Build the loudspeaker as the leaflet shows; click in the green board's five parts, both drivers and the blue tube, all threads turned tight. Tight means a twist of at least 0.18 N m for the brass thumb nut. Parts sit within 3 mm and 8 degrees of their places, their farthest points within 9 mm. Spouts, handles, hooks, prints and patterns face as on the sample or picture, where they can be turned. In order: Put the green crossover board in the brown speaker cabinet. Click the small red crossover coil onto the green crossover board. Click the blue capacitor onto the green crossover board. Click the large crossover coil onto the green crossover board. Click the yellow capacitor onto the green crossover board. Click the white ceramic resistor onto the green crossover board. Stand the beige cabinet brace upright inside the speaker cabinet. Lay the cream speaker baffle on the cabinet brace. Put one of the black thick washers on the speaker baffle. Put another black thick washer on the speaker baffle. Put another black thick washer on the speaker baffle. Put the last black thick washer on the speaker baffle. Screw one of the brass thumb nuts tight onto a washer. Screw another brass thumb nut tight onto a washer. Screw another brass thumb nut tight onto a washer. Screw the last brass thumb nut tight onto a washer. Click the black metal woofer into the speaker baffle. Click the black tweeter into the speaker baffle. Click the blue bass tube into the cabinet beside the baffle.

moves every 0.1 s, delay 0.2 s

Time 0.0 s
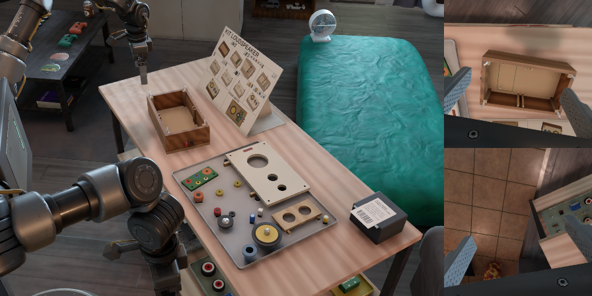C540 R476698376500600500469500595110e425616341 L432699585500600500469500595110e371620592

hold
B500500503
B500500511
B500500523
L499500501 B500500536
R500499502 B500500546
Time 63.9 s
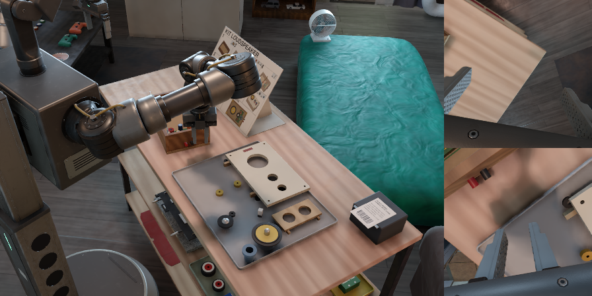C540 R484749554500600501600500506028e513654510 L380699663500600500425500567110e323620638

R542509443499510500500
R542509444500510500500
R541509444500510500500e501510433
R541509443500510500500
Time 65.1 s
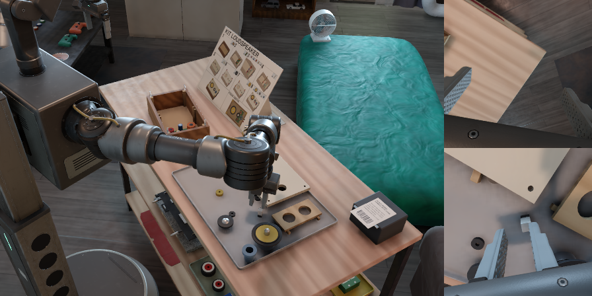C540 R530761494500600501595500469028e516668441 L380699662500600500425500567110e323620638

R500500501
R500500500
hold
R500503500500501500500
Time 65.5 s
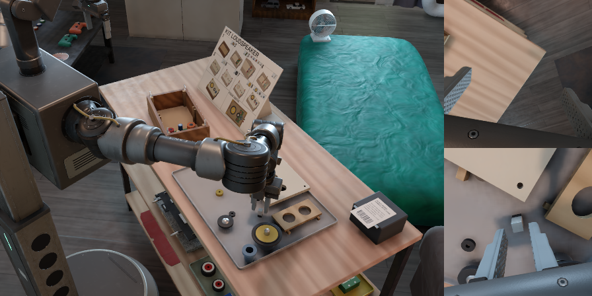C540 R532763492500600500595500468028e515670439 L379699663500600500425500567110e323620638

R499508500
R499512500500501500500
R500513500500501500500
R500509500
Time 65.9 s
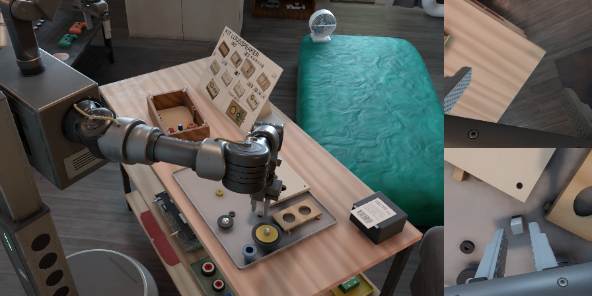C540 R531765492500600500595500467028e515670439 L380699663500600500425500567110e323620638

hold
R500501500
hold
R500500500500500500472
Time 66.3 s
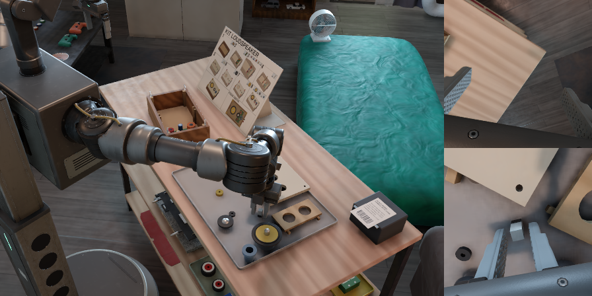C540 R532768492500600500594500467028e516671440 L380699663500600500425500567110e323620638

hold
hold
hold
hold
hold
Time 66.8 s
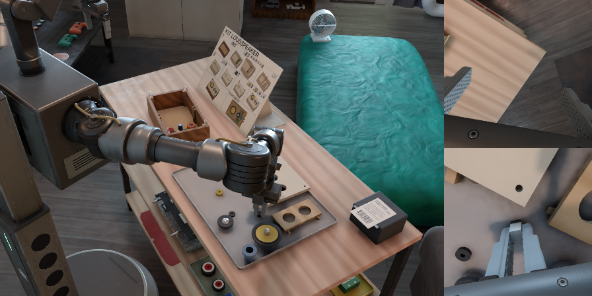C540 R532768492500600500594500467012e516671440 L380699663500600500425500567110e323620638

R500496500
R500489500
R500483500
R500482500
R500486500
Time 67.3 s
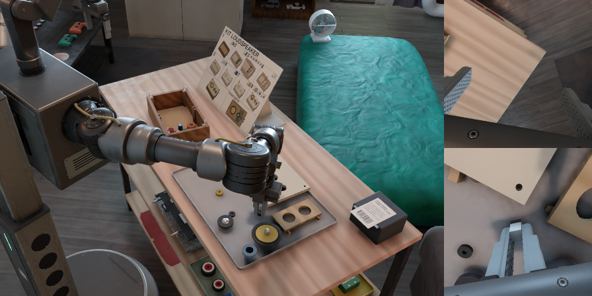C540 R532765492500600500594500467012e515671440 L380699663500600500425500567110e323620638

hold
hold
hold
hold
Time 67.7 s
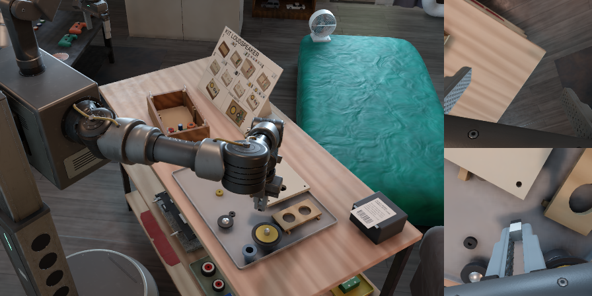C540 R532761492500600500594500467012e515670438 L379699663500600500425500567110e323620638

hold
R493497510500498500500
R486495522500496500500
R476491538500492500500
R469489550500489500500
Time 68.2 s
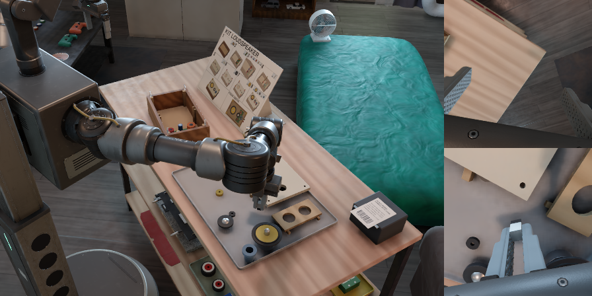C540 R531761493500600500594500467012e515669439 L380699662500600500425500567110e323620638

R464487558500488500500
R462487560500487500500e512484559
R462487560500487501500e508483564
R462487560500487501500e503484568
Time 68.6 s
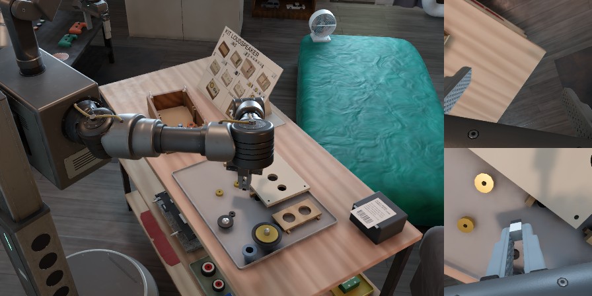C540 R520757510501600500598500480012e520666454 L380699663500600500425500567110e323620638

R462487560500488500500e499485567
R461487561500487500500
R462486561501487500500
R462487560500487501500
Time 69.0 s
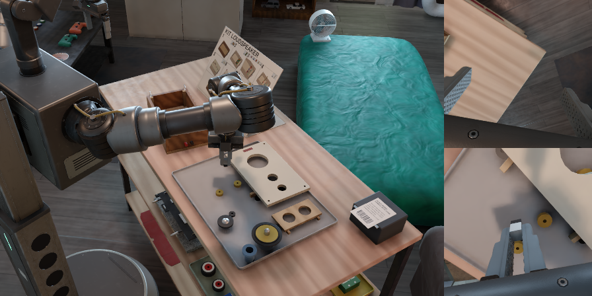C540 R502751536500600500600500499012e521659480 L380699663500600500425500567110e323620638

R463487559501487500500
R462487560500487500500e474488564
R462487561501487500500e466480563
R462489560500488500500e461480561
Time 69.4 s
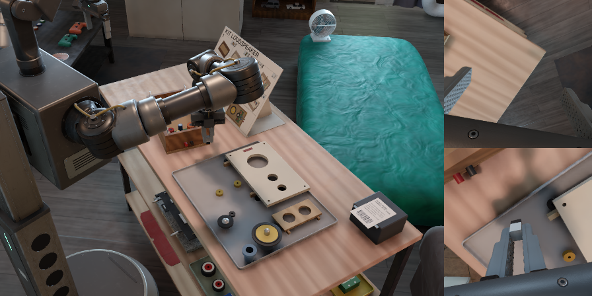C540 R487746559500600500599500517012e515655506 L380699663500600500425500567110e323620638

R464499557501488500500e462491555
R468511550501489500500
R480521533501493500500
R491523516501497500500
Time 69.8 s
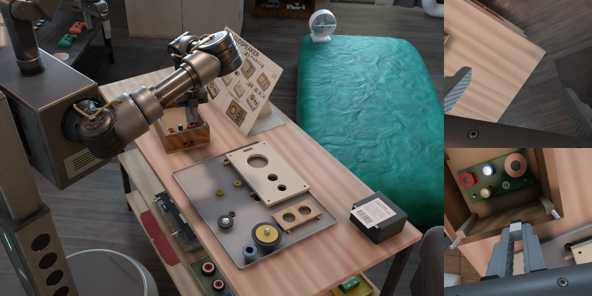C540 R474743579500600499595500531012e500649530 L379699663500600500425500567110e323620638

R498516504
hold
R501501499500500500500
hold
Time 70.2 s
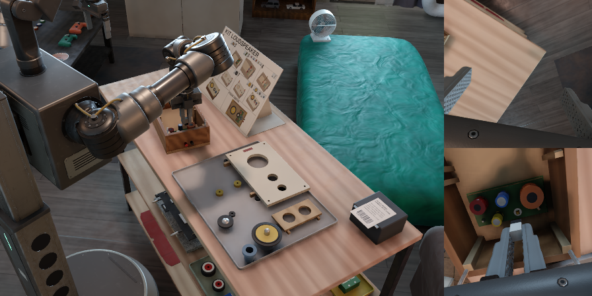C540 R468751588500600500593500537012e494655539 L380699663500600500425500567110e323620638

R500500500
R500504500
R500512500
R501520499
